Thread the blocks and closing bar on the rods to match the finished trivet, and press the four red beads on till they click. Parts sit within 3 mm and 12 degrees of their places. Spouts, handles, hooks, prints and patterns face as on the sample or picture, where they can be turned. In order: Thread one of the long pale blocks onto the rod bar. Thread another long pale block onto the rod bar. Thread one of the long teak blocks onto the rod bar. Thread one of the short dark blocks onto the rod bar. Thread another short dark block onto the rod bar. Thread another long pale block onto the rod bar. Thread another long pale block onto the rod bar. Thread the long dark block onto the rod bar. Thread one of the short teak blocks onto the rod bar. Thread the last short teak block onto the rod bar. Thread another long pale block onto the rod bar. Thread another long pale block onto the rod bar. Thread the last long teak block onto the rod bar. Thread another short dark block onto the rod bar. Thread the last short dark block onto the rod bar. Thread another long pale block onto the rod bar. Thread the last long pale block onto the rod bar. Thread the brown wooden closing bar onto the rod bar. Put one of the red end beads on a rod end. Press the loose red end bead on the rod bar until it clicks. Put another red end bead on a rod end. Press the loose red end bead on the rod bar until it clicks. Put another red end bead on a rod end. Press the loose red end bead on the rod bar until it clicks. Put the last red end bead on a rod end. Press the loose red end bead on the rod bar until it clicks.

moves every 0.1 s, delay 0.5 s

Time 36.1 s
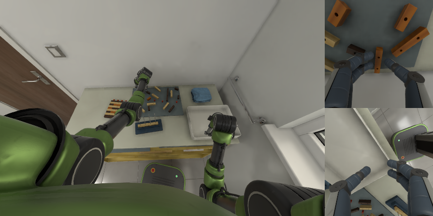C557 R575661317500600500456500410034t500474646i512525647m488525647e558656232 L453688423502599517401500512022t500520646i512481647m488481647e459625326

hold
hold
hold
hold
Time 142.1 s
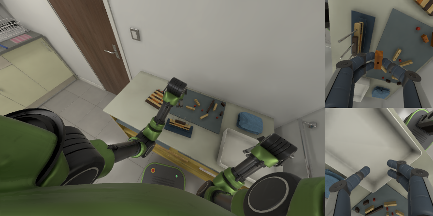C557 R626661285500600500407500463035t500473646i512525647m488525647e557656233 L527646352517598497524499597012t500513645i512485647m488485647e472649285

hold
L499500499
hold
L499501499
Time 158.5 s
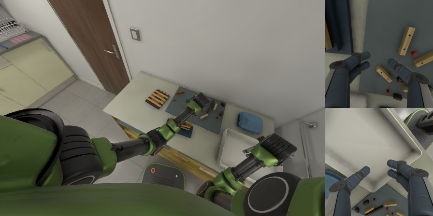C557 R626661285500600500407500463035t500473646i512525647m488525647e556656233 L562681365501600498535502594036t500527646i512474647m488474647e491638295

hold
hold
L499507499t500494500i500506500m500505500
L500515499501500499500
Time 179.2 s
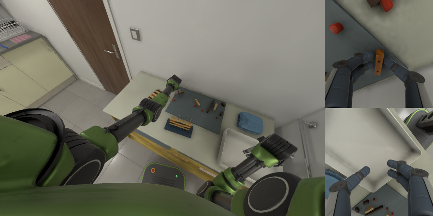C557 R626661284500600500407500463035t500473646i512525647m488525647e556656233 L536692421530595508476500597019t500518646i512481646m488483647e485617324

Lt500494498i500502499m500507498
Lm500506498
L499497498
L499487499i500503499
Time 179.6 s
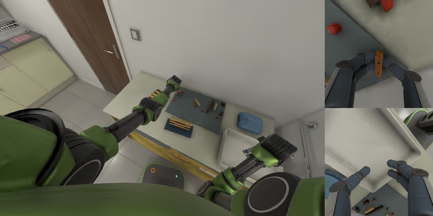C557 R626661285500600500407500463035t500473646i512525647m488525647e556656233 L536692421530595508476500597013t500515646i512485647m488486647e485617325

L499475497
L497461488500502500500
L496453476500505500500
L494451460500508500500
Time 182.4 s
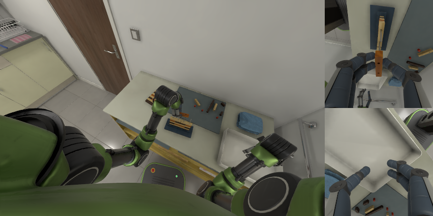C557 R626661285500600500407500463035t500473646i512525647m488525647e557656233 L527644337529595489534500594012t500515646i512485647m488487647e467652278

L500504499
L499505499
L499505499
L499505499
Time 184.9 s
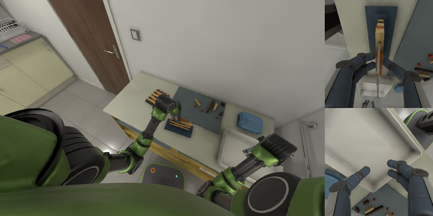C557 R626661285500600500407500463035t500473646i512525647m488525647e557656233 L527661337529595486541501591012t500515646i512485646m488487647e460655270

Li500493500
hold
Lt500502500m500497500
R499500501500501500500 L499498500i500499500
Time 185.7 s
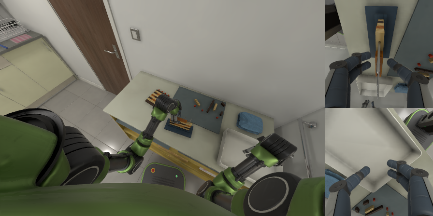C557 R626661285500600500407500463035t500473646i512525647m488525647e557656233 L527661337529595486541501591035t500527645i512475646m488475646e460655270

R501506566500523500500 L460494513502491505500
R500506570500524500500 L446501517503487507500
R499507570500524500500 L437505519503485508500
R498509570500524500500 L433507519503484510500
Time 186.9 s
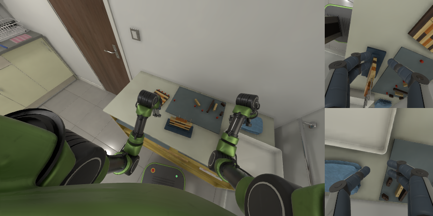C557 R626669338499600499404499526035t500473646i512525647m488525647e576646273 L489658349513599499509500600035t500527645i512475646m488475647e454656268

R497514517501508500500
hold
hold
hold
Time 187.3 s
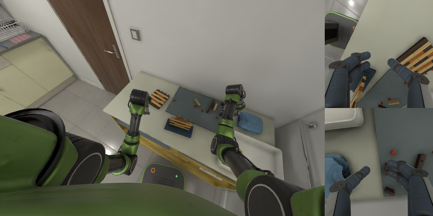C557 R624681359500600499414500551035t500473646i512525647m488525647e579635290 L471661353502600500495500600035t500527645i512475646m488475647e453656268

hold
R500499499
hold
hold
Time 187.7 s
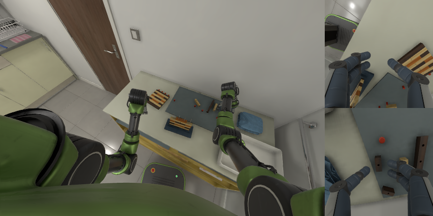C557 R623686366500600500419500559035t500473646i512525647m488525647e579632294 L470661354500600500494500600035t500527645i512475646m488475647e453656268

R500498498 L500500500
hold
hold
R500499499
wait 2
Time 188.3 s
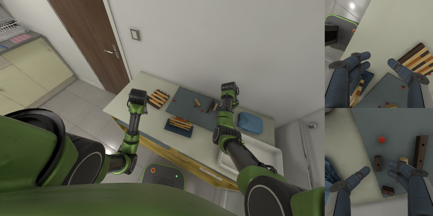C557 R623686366500600500419500559035t500473646i512525647m488525647e580632294 L470661354500600500494500600035t500527645i512475646m488475647e453656268

R500507499t500506499i500495500m500495500
R499514499500499500500
R499517499t500506500i500495500m500495500
R499515499t500505500i500495500m500495500
R499510499t500505500i500495500m500495500
R499506499t500505500i500495500m500495500
Rt500505500i500495500m500495500
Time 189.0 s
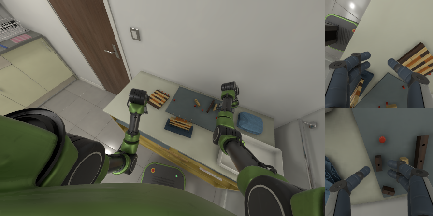C557 R623687366500600500419500559030t500476646i512523647m488523647e580632294 L470661354500600500494500600035t500527645i512475646m488475647e453656268

Rt500505500i500495500m500495500
R500499499t500501500i500495500m500495500
Rt500503499i500498499m500498499
Rt500505497i500497498m500497498
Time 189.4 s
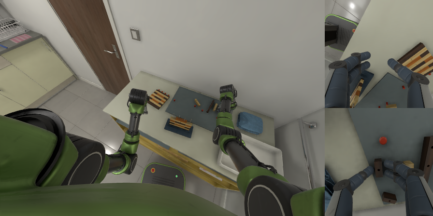C557 R623692366500600500419500558018t500482645i512517647m488517647e580632294 L470661354500600500494500600035t500527645i512475646m488475647e453656268

hold
Rt500506498i500496499m500496499
R499497499i500495499
R499488499 L499499499
R497477499500499500500
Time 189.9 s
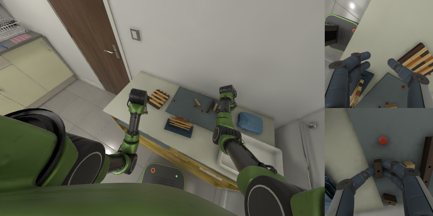C557 R623693366500600500419500558012t500484646i512514647m488514647e580632294 L470661354500600500494500600035t500527645i512475646m488475647e453656268

R489463497500493500500
R476455495500486500500
R459455491500476499500
R446458489500469499500
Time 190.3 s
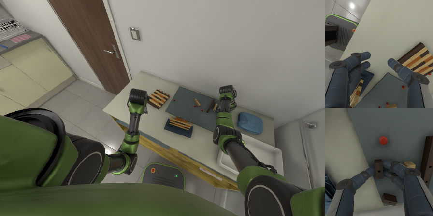C557 R623693366500600500419500558011t500486645i512514647m488514647e580632294 L470661354500600500494500600035t500527645i512475646m488475647e453656268

R438464487500464499500
R435467486500463499500
R435469486500464499500
R435470486500466500500
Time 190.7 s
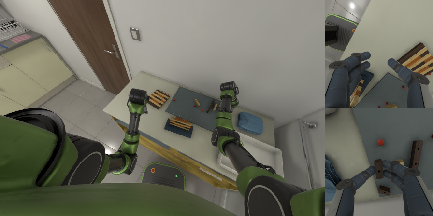C557 R618680365500600500413500549011t500486645i512514647m488514647e575636290 L470661354500600500494500600035t500527645i512475646m488475647e453656268

R435470486500467500500
R435471485500467500500
R435471484500467500500
R434472484500468500500
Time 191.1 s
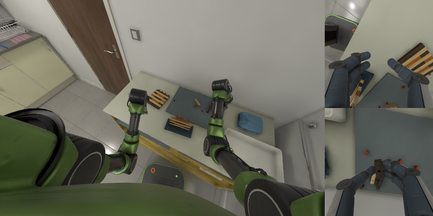C557 R597667361502600501400502509011t500486645i512514647m488514647e565644281 L470661354500600500494500600035t500527645i512475646m488475647e453656268

R434474483499468500500
R434476483499467500500
R433479482500466501500
R433483481500467501500
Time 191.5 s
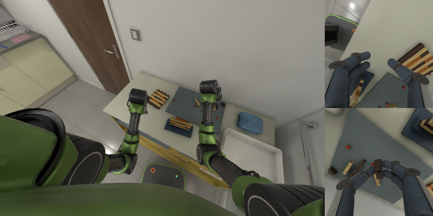C557 R574656356502600502405503468011t500486645i512514647m488514647e557647275 L470661354500600500494500600035t500527645i512475646m488475647e453656269

R434489478499469501500
R437494477498471501500
R448498479498477501500
R463501483498484501500
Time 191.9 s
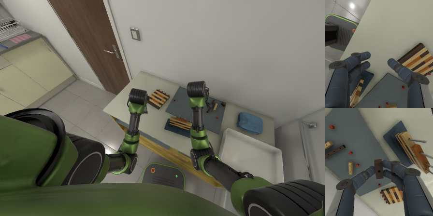C557 R550647350502600502426503433011t500486645i512514647m488514647e549648272 L470661354500600500494500600035t500527645i512475646m488475647e454656269

R480502489498492501500
R492501495
hold
hold
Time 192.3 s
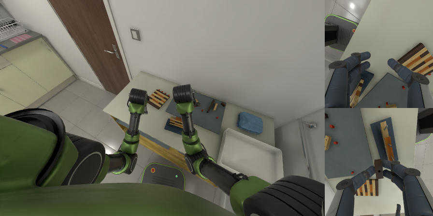C557 R527644342501600502457502410011t500486645i512514647m488514647e543649268 L470661354500600500494500600035t500527645i512475646m488475647e454656269

hold
Rt500504499i500495498m500495498
R500501499499500500500
R500502500498500501500
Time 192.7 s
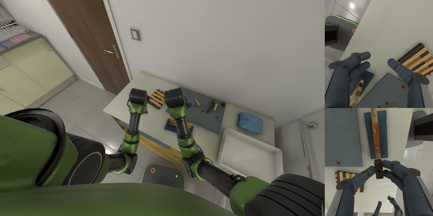C557 R520644339500600500466500406011t500486645i512514647m488514647e542649268 L470661354500600500494500600035t500527645i512475646m488475647e454656269

R501503500498500501500
R501503501498500501500
R501504500
R500504499
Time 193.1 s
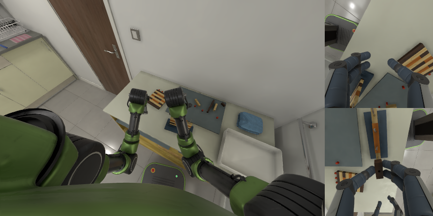C557 R520644339500600499466499406012t500485645i512514647m488514647e542649268 L470661354500600500494500600035t500527645i512475646m488475647e454656269

R500505498
R500505498
R501505499
R501504499
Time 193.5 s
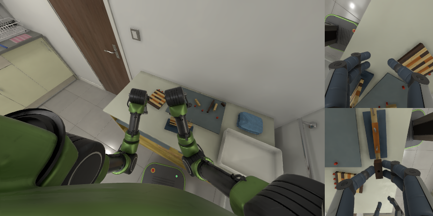C557 R520646340499600497466497406012t500485646i512514647m488514647e542649268 L470661354500600500494500600035t500527645i512475646m488475647e454656269

hold
R500501499
hold
hold
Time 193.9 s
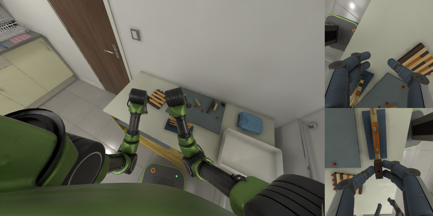C557 R520647339499600496466496406012t500485646i512514647m488514647e543649267 L470661354500600500494500600035t500527645i512475646m488475647e454656269

hold
R500507498501501501500
R500516498503501503500
R500525498503500503500
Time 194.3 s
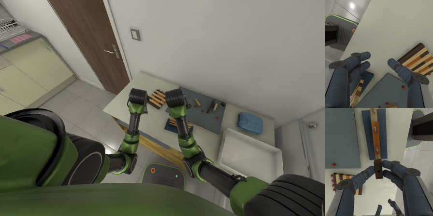C557 R520649340499600497466496406012t500485646i512514647m488514647e543649267 L470661354500600500494500600035t500527645i512475646m488475647e454656269

R500529498503500503500
R500528498
R500523499
R500513499
hold
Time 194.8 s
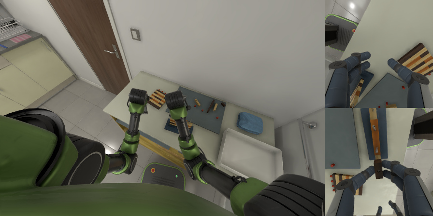C557 R520653339496600499465498406011t500485646i512513647m488514647e545651263 L470661354500600500494500600035t500527645i512475646m488475647e454656269

hold
hold
hold
Rt500504499i500497499m500497499
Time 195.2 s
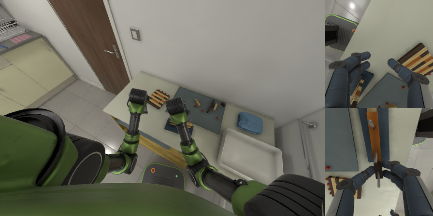C557 R519662339495600500465498406011t500485646i512513647m488514647e547653258 L470661354500600500494500600035t500527645i512475646m488475647e454656269

Rt500501500i500499500m500499500
Rt500499500i500501500m500501500
Rt500498500i500502500m500502500
Rt500497500i500503500m500503500
Rt500496500i500505500m500505500
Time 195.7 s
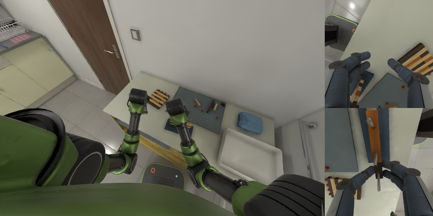C557 R519662339495600500466498406012t500485646i512513647m488514647e548653257 L470661354500600500494500600035t500527645i512475646m488475647e454656269

Rt500490500i500510500m500510500
hold
hold
hold
R500498499
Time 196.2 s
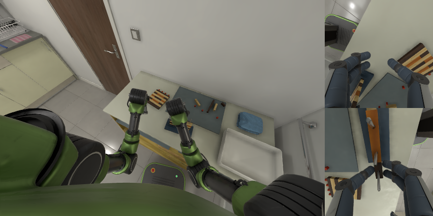C557 R519662339495600500466498406018t500481646i512517647m488517647e548653257 L470661354500600500494500600035t500527645i512475646m488475647e454656269

R500489499
R502477498t500501500
R510462496501501500500
R522454493502502500500
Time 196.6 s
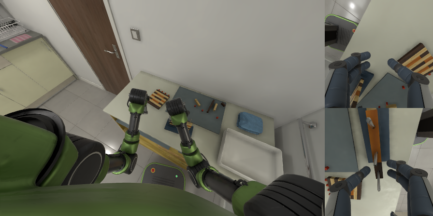C557 R519662339495600500466498406035t500473646i512525647m488525647e548653257 L470661354500600500494500600035t500527645i512475646m488475647e454656269

R539457493502503499500
R555468495502505499500
R564484503502508499500
R567497512501509499500
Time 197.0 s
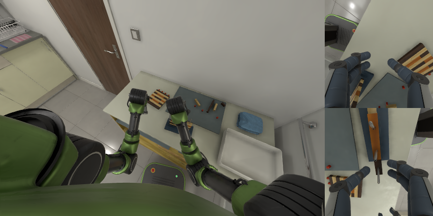C557 R520655339495600500465499406035t500473646i512525647m488526647e546652260 L470661354500600500494500600035t500527645i512475646m488475647e454656269

R566508520500510499500
R563514526500511499500
R561518530500511499500
R558521532500511499500
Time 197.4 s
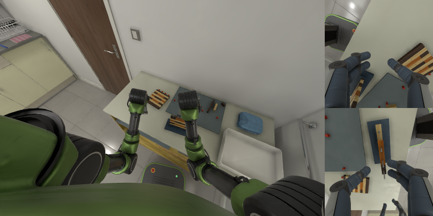C557 R537643338495600504460502408035t500474646i512525647m488526647e550651264 L470661354500600500494500600035t500527645i512475646m488475647e454656269

R557524533500511498500
R556526533500511498500
R556527533500511499500
R556528533500511499500
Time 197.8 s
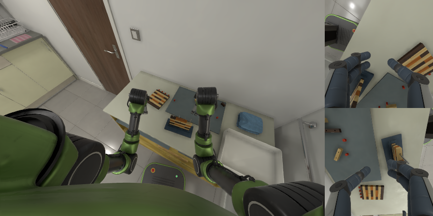C557 R560647347496600504448501414035t500474646i512525647m488526647e556651267 L470661354500600500494500600035t500527645i512475646m488475647e453656269

R556529532500511499500
R556529531500512499500
R556530530500512499500
R556531530500512499500
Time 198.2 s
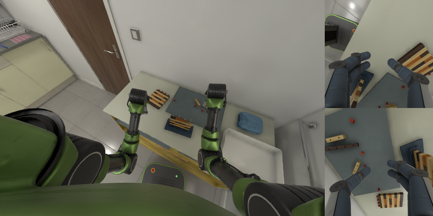C557 R580656360498600503437501422035t500474646i512525647m488526647e563648272 L470661354500600500494500600035t500527645i512475646m488475647e453656269

R555531529500511499500
R555531529500511499500
R555530528500511499500
R552529528500511499500
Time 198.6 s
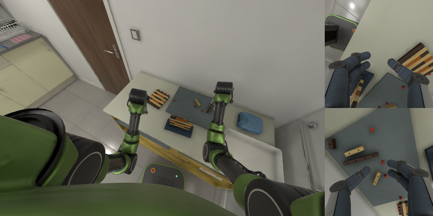C557 R600667371499600502427500432035t500474646i512525647m488526647e569644280 L470661354500600500494500600035t500527645i512475646m488475647e453656268

R542524523500509499500
R530517517500506499500
R516509509
R506503504501502499500
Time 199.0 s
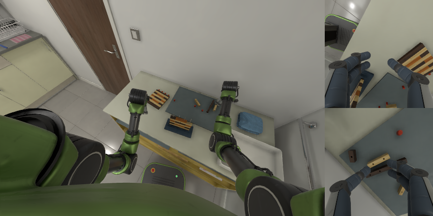C557 R620678382499600501418499443035t500474646i512525647m488526647e578635290 L470661354500600500494500600035t500527645i512475646m488475647e453656268

hold
hold
hold
hold
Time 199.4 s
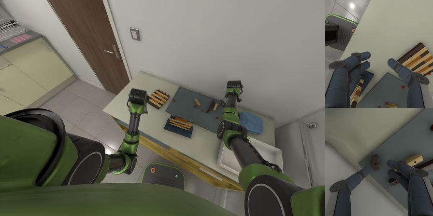C557 R633685388499600500413499450035t500474646i512525647m488526647e585625299 L470661354500600500494500600035t500527645i512475646m488475647e453656268

hold
hold
R498499498
hold
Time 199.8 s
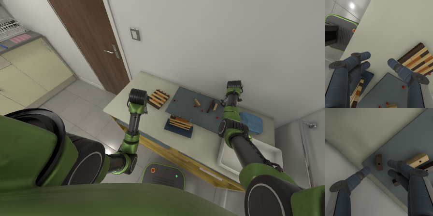C557 R633686389500600501413500451035t500474646i512525647m488526647e585624300 L470661354500600500494500600035t500527645i512475646m488475647e453656268

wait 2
R500506499t500506500i500495500m500495500
R500513498m500494500
R500517498499499500500t500506500i500495500
R500515498t500506500i500495500m500494500
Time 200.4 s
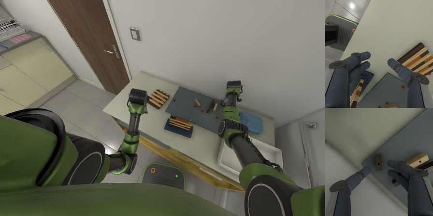C557 R633686389500600501413500451035t500474646i512525647m488526647e585625300 L470661354500600500494500600035t500527645i512475646m488475647e453656268

R500510498t500506500i500495500m500494500
R500506498t500506500i500495500m500494500
Rt500506500i500494500m500494500
Rt500506500i500494500m500494500
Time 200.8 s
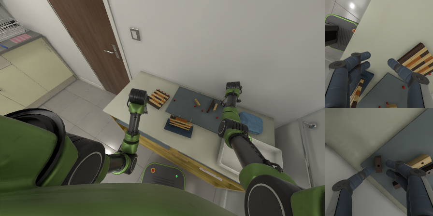C557 R633690389500600500413500451024t500479646i512521647m488521647e585624300 L470661354500600500494500600035t500527645i512475646m488475647e453656268

Rt500503498i500498499m500498499
Rt500506497i500497498m500496498
hold
hold
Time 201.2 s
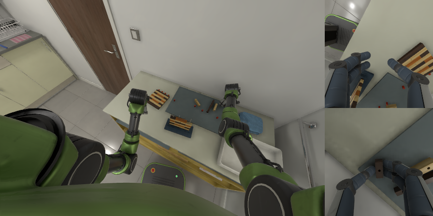C557 R633693389500600500413500450013t500486646i512516647m488515647e585623300 L470661354500600500494500600035t500527645i512475646m488475647e453656268

Rt500505498
R499497499
R499488499
R497477498
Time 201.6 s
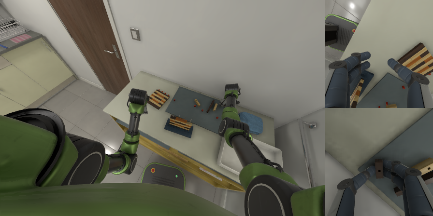C557 R634693389500600500413500450012t500486646i512516647m488515647e586623301 L470661354500600500494500600035t500527645i512475646m488475647e453656268

R490464493500498500500
R480456486500496500500
R466454478501493500500
R455458471500490500500
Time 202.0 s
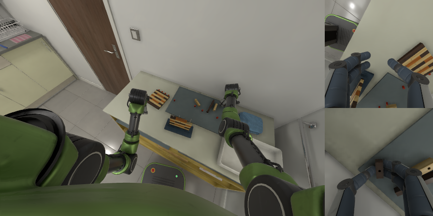C557 R633692389500600500413500450011t500487646i512516647m488515647e585623300 L470661354500600500494500600035t500527645i512475646m488475647e453656268

R448464466500488500500
R445468464500487500500
R444470464500487500500
R444470464499487501500
